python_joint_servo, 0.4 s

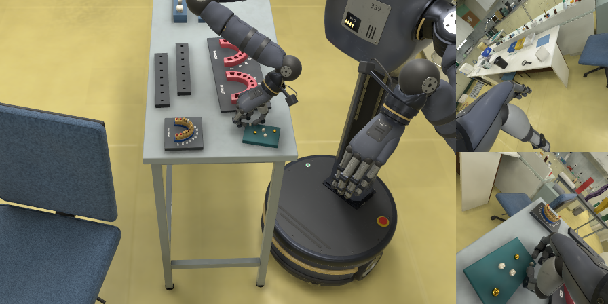R joints 74 32 -121 129 29 -99 141, 372 -145 10, 1 0 -100, 86 -51 1, 8, tips 18 30 107, 18 63 108, 7 43 74, -10 41 66, -21 39 60. L joints 59 48 -24 112 56 -108 34, 534 298 334, 0 0 -100, -100 0 0, 96, tips 15 12 123, 21 -106 124, 4 -106 125, -13 -107 122, -28 -104 102. Torso joints 747. Base. Camera 1223 611 1178, -47 -46 -75, -73 69 3
right.servo_j([1.299, 0.556, -2.113, 2.256, 0.502, -1.731, 2.453])
right.gripper.move(0.008)
right.move_thumb(0.018, 0.030, 0.107)
right.move_index(0.018, 0.063, 0.108)
right.move_middle(0.007, 0.043, 0.074)
right.move_ring(-0.010, 0.041, 0.066)
right.move_little(-0.021, 0.039, 0.060)
left.servo_j([1.038, 0.845, -0.416, 1.963, 0.970, -1.876, 0.595])
left.gripper.move(0.096)
left.move_thumb(0.015, 0.012, 0.123)
left.move_index(0.021, -0.106, 0.124)
left.move_middle(0.004, -0.106, 0.125)
left.move_ring(-0.013, -0.107, 0.122)
left.move_little(-0.028, -0.104, 0.102)
torso.move(0.747)
base.move(0.000, 0.000, 0.000)

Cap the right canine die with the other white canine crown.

right.servo_j([1.298, 0.556, -2.112, 2.261, 0.503, -1.734, 2.455])
right.gripper.move(0.001)
right.move_thumb(0.018, 0.035, 0.106)
right.move_index(0.018, 0.060, 0.107)
right.move_little(-0.022, 0.039, 0.059)
